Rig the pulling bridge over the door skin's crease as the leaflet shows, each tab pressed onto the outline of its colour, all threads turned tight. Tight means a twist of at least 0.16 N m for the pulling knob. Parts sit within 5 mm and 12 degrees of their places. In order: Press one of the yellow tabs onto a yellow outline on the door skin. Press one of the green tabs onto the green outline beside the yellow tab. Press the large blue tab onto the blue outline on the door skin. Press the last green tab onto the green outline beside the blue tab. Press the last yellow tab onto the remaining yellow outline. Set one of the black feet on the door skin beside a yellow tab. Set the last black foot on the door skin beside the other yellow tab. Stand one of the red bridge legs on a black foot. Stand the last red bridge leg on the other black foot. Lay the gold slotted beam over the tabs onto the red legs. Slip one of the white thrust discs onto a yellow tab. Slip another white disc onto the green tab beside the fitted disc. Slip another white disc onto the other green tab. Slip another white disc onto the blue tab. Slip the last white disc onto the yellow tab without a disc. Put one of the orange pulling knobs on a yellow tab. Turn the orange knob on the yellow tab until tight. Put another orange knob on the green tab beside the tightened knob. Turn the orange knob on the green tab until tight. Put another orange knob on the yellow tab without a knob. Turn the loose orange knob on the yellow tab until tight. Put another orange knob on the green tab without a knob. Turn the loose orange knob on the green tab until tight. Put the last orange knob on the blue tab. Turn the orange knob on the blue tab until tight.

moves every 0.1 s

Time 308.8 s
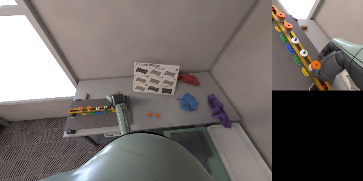C553 R456704371499600499453500589014t519533648i521579650m508554576r486552568e500665267 E510553

R500500500500530499500
R500500500501530499500
R500500499501530499500
R500500499500530499500
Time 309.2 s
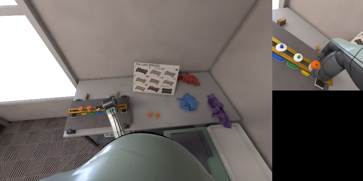C553 R457705371500600500498500600014t519533648i521579650m508554576r486552568e498666265 E510553

R500500500500531499500
R499500500500531499500
R499500499500533499500
R500500500499535500500
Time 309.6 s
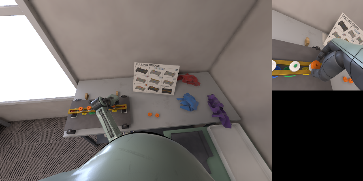C553 R456705371500600501541500591014t519533648i521579650m508554576r486552568e492664269 E510553

R499500500499537500500
R499500500499539499500t503518495i502482495
R499500500499541499500i502483496
R499500500499536499500t502508498i501492498
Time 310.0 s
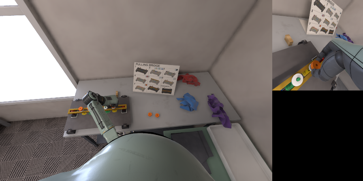C553 R456705371500600501585500552014t519533648i521579650m508554576r486552568e482659281 E510553

R499500500499527499500t499500500i501500500
R500500500499516500500t500499500
Rt500499500i500500499
R500500500499501500500t501499500i500500499
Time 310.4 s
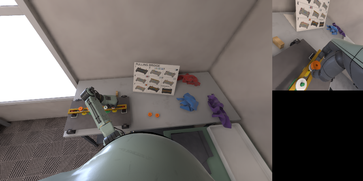C553 R456705371500600501596500528018t518531648i521581650m508554576r486552568e477655288 E510553

Rt501499500i499501500
Rt501497500i499503500
R500500500499493500500
R500500500500482500500
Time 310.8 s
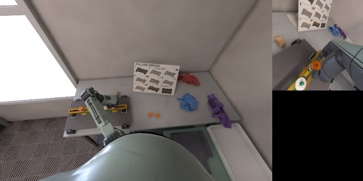C553 R456705371501600500594500535022t519528648i520584650m508554576r486552568e478655287 E510553

R501500499500471501500m500499505r500498504
R501500499500463501500i500501500m500500507r501497508
R501500500500460500500m500500507r501497508
R501500500501461500500m499500507r500499506
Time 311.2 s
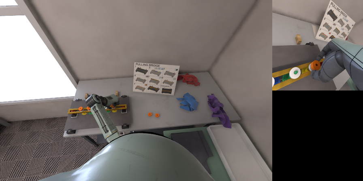C553 R456705371501600499566500575022t519528648i520585650m508553582r487549575e487662276 E510553

R500500500501464501500m499499506r500499504
R500500500501465501500i499500500m500500503r500500503
R500500500501466501500m500500502
R501500500500469501500m500500502r500500501
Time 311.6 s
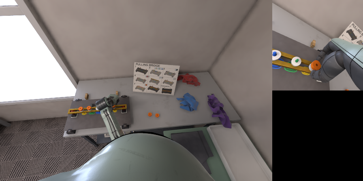C553 R456705371501600499512501599022t519528648i520585650m508553588r487549579e495665267 E510553

R501500500500470501500
R500499501501470501500
R500500501500470501500
R500500501500470501500
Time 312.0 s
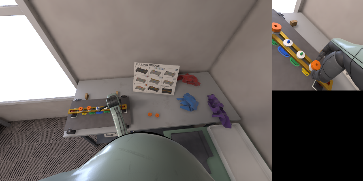C553 R456705371501600500466501594022t519528648i520585650m508552589r486548579e499666265 E510553

R500500501500470501500
R500500500500470501500
R500500500500469501500
R500499501499468500500
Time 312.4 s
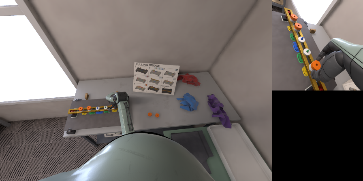C553 R456705371501600500426500568022t519528648i520585650m508552589r486548579e500665271 E510553

R500500501499467500500
R500500501499465501500
R500500500499463501500
R500499500499461500500
